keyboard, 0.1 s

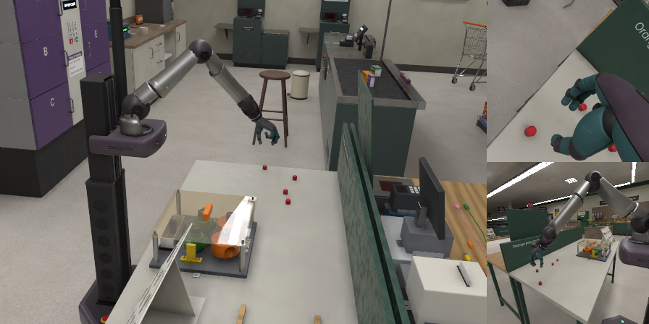R 143 816 2093, 0 100 0, 100 0 4, 44, tips 15 17 124, 23 76 125, 7 76 126, -10 40 66, -21 39 60. Base. Camera 964, 1 40 91, 100 -4 0

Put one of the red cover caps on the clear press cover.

> f20 w1
